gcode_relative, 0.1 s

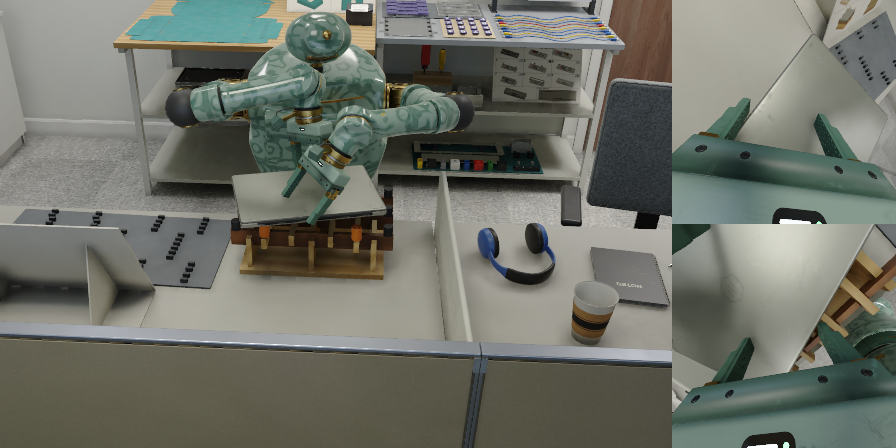R 474 13 205, 22 9 -97, -64 -74 -21, 89. L 642 -4 208, 20 -55 -81, -75 -62 23, 89. Base. Camera 2018 127 1007, -85 -3 -52, -4 100 1

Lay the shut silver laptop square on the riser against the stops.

T1 G91 G1 X0.0 Y0.0 Z0.0 A0.0 B0.0 C0.0 S84.7
T2 G91 G1 X0.0 Y0.0 Z0.0 A0.0 B0.0 C0.0 S85.4
